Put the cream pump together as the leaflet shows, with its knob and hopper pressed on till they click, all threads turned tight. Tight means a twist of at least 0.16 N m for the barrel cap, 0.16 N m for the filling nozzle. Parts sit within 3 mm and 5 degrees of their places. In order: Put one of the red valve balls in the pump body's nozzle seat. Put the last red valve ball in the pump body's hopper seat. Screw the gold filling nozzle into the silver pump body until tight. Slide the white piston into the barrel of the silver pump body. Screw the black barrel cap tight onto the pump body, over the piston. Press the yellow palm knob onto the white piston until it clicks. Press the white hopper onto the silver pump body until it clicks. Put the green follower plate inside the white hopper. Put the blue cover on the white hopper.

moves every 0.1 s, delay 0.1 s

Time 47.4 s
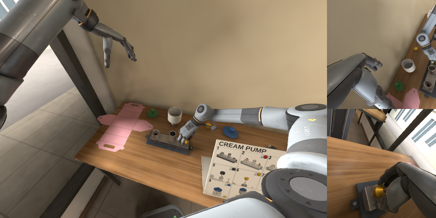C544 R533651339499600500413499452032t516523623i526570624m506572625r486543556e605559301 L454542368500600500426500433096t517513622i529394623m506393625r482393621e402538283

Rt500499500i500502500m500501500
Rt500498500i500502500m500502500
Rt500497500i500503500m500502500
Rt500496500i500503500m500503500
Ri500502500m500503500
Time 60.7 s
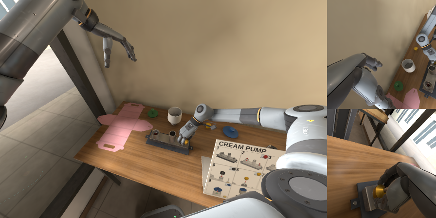C544 R533652339500600500414499449031t515523623i526570624m506572625r487542557e604560301 L454542368500600500426500433096t517513622i529394623m506393625r482393621e402538284

hold
Rt503517496i499493499m500491497
Rt501506499i500498499m500497499
Rt499499500i500501500m500501500
Rt499499500m500501500
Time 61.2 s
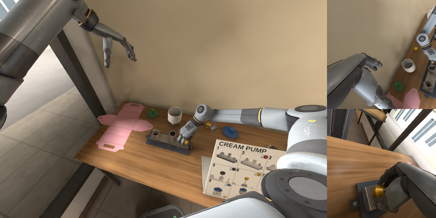C544 R533652339500600500412500452034t516522623i526571624m506573625r486543556e605560301 L454542368500600500426500433096t517513622i529394623m506393625r482393621e402538283

Rt500498500i500501500m500501500
Rt500498500i500502500m500502500
Rt500496500i500504500m500504500
Ri500503500
Rr500499501
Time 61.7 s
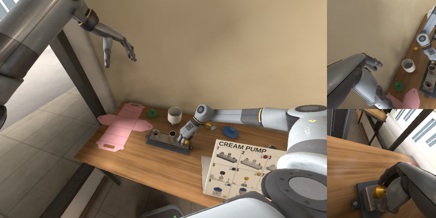C544 R533652338500600500413500451039t515519623i526573624m506576625r486543556e605559301 L454542368500600500426500433096t517513622i529394623m506393625r482393621e402538284

Rt501499500i500501500m500499500r500499505
R500500500500497500500r500497506
R500500500500485500500i500501500r500498507
R500500501500470500500t501500500r500499505
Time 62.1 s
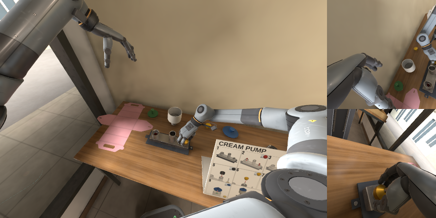C544 R533652338500600500413500451043t516517623i526575624m506578625r487542559e604560301 L454542368500600500426500433096t517513622i529394623m506393625r482393621e402538284

R500500501500459499500r500500504
R500500501500452499500e469503526
R499499501499449499500
R499499501500449499500r500500501
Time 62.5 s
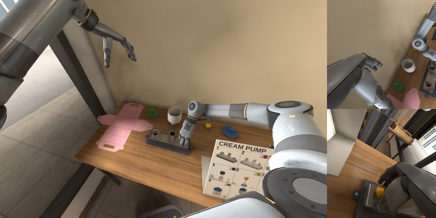C544 R533652339499600501455500411043t517517623i526576624m506577625r487540566e594562309 L454541368500600500426500433096t517513622i529394623m506393625r482393621e402538283

R499499501500449499500
R499499501500449499500
R499499501500449499500
R499500501500448499500
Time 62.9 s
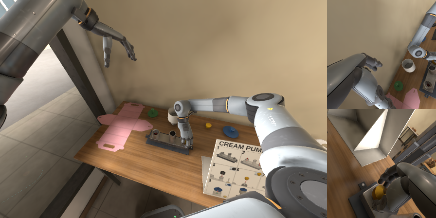C544 R533652339499600500530501405043t517517623i526576624m506577625r487540567e582561317 L454541368500600500426500433096t517513622i529394623m506393625r482393621e402538284

R498500501500448499500e482484509
R498499500501449499500
R498499500501449499500
R498500500500449499500
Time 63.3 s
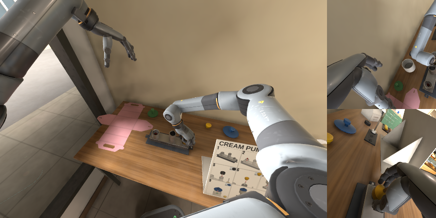C544 R533652340499600500584501446043t517517623i526576624m506577625r487540567e574555321 L454541368500600500426500433096t517513622i529394623m506393625r482393621e402538283

R499500500500450499500
R499499500501450499500
R499499499501450499500
R499500499500451499500
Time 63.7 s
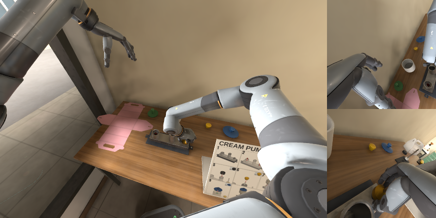C544 R533652340500600500595500530043t517517623i526576624m506577625r487540567e574547321 L454541368500600500426500433096t517513622i529394623m506393625r482393621e402538284

R499500499500456499500
R499499499500464500500e510482494
R500499500500480500500
R500500500501494500500
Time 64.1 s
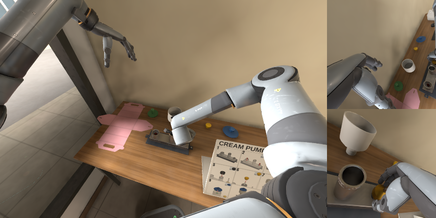C544 R532652339500600500556500583043t517517623i526576624m506577625r487540567e579540319 L454541368500600500426500433096t517513622i529394623m506393625r482393621e402538284

hold
hold
R500500501t500503500i500498500m500497500
R500500501t500508500i499493500m500491500
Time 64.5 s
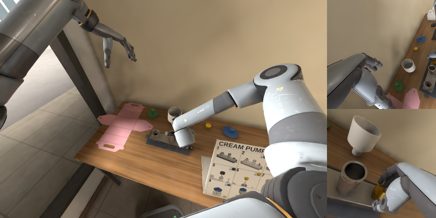C544 R532652339500600501551500586043t517517623i526576624m506577625r487540567e580539318 L454542368500600500426500433096t517513622i529394623m506393625r482393621e402538283

Rt500505501i499495501m500495500
Rt501507499i500498500m500498499r500500499
Rt502517496i500496499m500494497r500500497
R500500501t503527492i499490497m500489495
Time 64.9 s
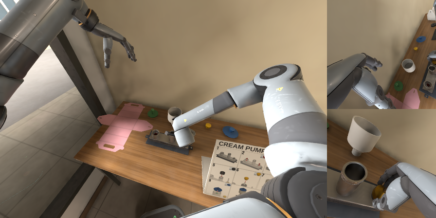C544 R532652339500600501551500586035t517520624i526571625m506572625r487540567e579539319 L454542368500600500426500433096t517513622i529394623m506393625r482393621e402538284

R500499502500500500500m500488495r500500497
R500499502t502528491i499487497m500485495r500500497
Rr500500497
R500499502500502500500r500500497
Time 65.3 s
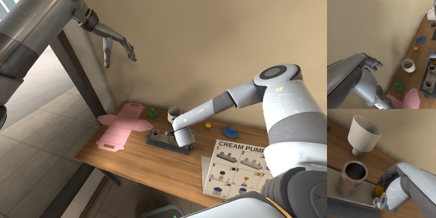C544 R532652339500600500551500586031t517523623i526570624m506572624r487540563e579540319 L454542368500600500426500433096t517513622i529394623m506393625r482393621e402538284

R501499502500515500500t503528491r500500497
R501499502500530500500
R502499502500542500500t504528491i499489497r500501498
R502499502500549500500
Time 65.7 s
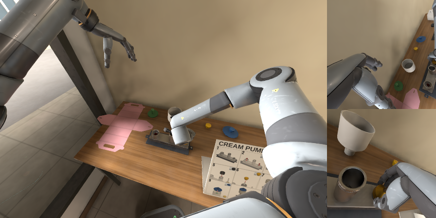C544 R532652339499600500569500572031t516523623i526569624m506572624r487540559e577542320 L454542368500600500426500433096t517513622i529394623m506393625r482393621e402538284

R502499501500551500500
R502499500500551500500r500501499
R503499499500552501500
R503499499500552501500
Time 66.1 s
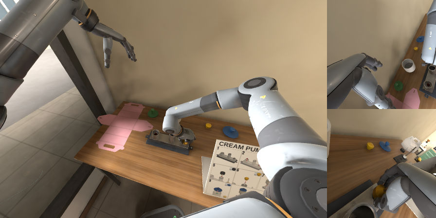C544 R532652340500600500600500506031t516523623i526569624m506572624r487541558e573551321 L454542368500600500426500433096t517513622i529394623m506393625r482393621e402538283

R503499499500551500500t504528491r500501499
R503500498500551500500
R503500498500551501500 L501499499
R502500498500551501500
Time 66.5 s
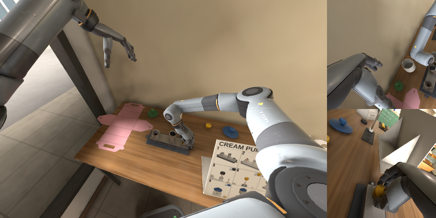C544 R533652340500600501575500434031t516523623i526569624m506572624r486543557e576559320 L454542368500600500426500433096t517513622i529394623m506393625r482393621e402538283

R502500497500552501500e521506490
R501500497500552501500 L500500499
R501500497500551501500
R501500498500551501500
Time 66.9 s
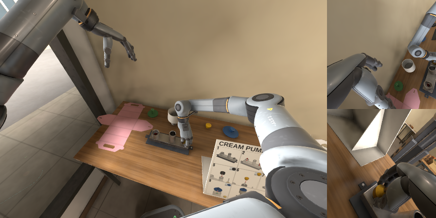C544 R533652339500600501506501400031t516523623i526569624m506572624r486543557e584562316 L454541368500600500426500433096t517513622i529394623m506393625r482393621e402538283

R501500498500551501500
R500500498500550501500
R500500499501545501500
R499499500501537501500
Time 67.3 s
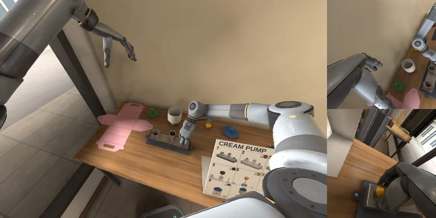C544 R533652339500600500443500418030t515524623i525568624m506572624r486543557e598562306 L454541368500600500426500433096t517513622i529394623m506393625r482393621e402538284

R499499501500522500500t508527492m500483495
R499499502500509500500
hold
hold
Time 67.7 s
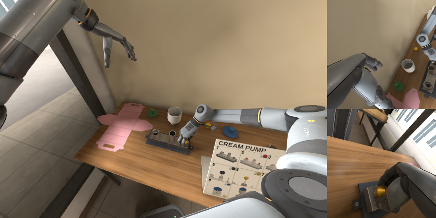C544 R533652338500600499413500450029t515525623i525566624m506573625r486543557e604560301 L454541368500600500426500433096t517513622i529394623m506393625r482393621e402538284

Rt505520494i500494498m500486496
Rt502507499i500498500m500495499
Rt500499500i500501500m500501500
Rt500499500i500501500m500501500 L499500501
Rt500498500i500502500m500501500
Rt500498500i500502500m500502500
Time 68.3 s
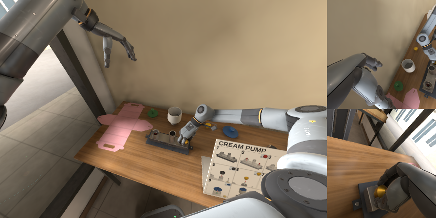C544 R533652338500600499413500451033t515523623i526569624m506575625r486543557e605560301 L454541368500600500426500433096t517513622i529394623m506393625r482393621e402538284

Rt500494500i500505500m500505500r500499502
Rt501493500i501506501r500499505
Rt501496500i501506500m500501499r500498506 L501500500
Ri500503500m500498499r500498506
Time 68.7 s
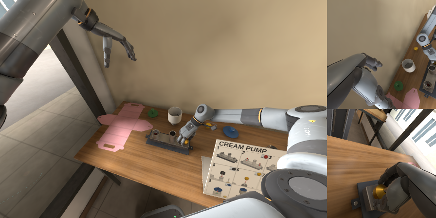C544 R533652339500600500413500451042t516518623i526574624m506580625r487542559e605560301 L454541368500600500426500433096t517513622i529394623m506393625r482393621e402538283

R501498500m500497500r500499505
R501489499i500499500r500500504
R500477499
R500462499
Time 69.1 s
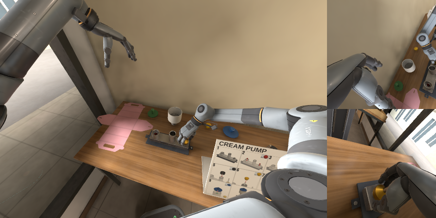C544 R533650338500600500413500451044t516516623i526577624m506577625r487540565e605559300 L454541368500600500426500433096t517513622i529394623m506393625r482393621e402538283

R500452499500498500500
R503447499500491500500
R509448498500483500500 L499500499
R524458497500477500500e502481496
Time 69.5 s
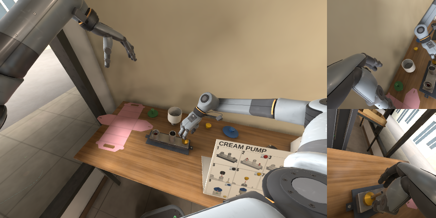C544 R534630338500600501416500446044t516516623i526576624m506577625r487541566e608549297 L454541368500600500426500433096t517513622i529394623m506393625r482393621e402538284

R538469495499474500500e504484493
R548482493499472499500e505488491
R553492493499470499500
R555497493499468499500
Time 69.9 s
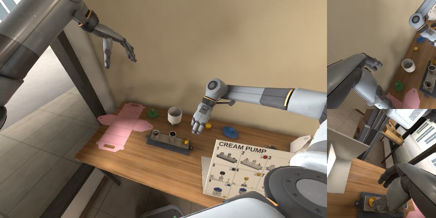C544 R549617337499600501442501419044t516516623i526576624m506577625r487541566e611543294 L454542368500600500426500433096t517513622i529394623m506393625r482393621e402538283

R555501493499467499500
R554503492499466499500
R554504492499465499500
R555504492499465499500
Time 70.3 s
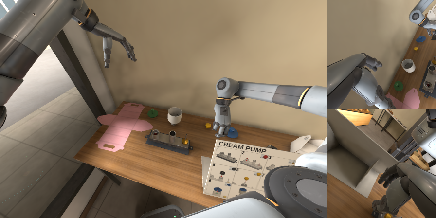C544 R572616334499600501487501401044t516516623i526576624m506577625r487541566e613540289 L454542368500600500426500433096t517513622i529394623m506393625r482393621e402538283

R555505492500465499500
R555506492500465499500
R555506493499465498500
R555507493499466498500
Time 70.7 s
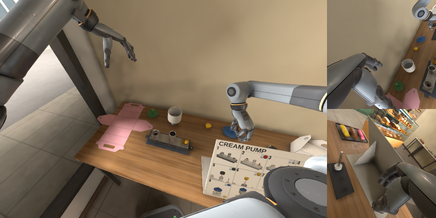C544 R596618331499600501539501408044t516516623i526576624m506577625r487541566e616535281 L454542368500600500426500433096t517513622i529394623m506393625r482393621e402538283

R554508492500467499500
R554508492500469499500
R555509492500471499500
R554512492500473499500
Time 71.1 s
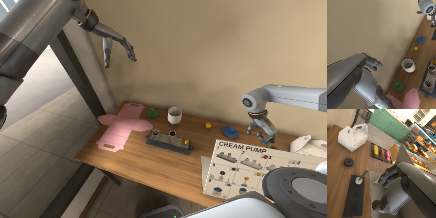C544 R620621328499600501578501437044t516516623i526576624m506577625r487541566e618529270 L454542368500600500426500433096t517513622i529394623m506393625r482393621e402538283

R551514493499476499500
R539516495500482499500
R526516496500488499500
R513511497500493500500
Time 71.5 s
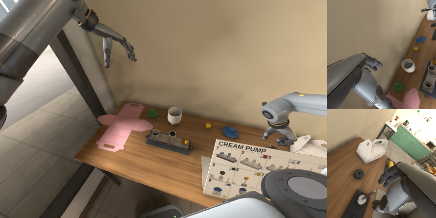C544 R640627326499600500594501467044t516516623i526576624m506577625r487541566e618525263 L454542368500600500426500433096t517513622i529394623m506393625r482393621e402538284

hold
hold
hold
R499510500500501499500t501503500i500498500m500497500
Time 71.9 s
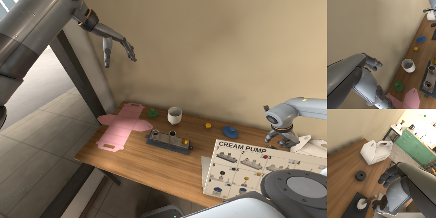C544 R643630325499600500596501473044t516516623i526576624m506577625r487541566e619525263 L454542368500600500426500433096t517513622i529394623m506393625r482393621e402538283

R498521501t501505500i500496500m500495500
R499524501m500495500
R500521500t500504500i500496500m500495500
R500513499t500503500i500496500m500495500
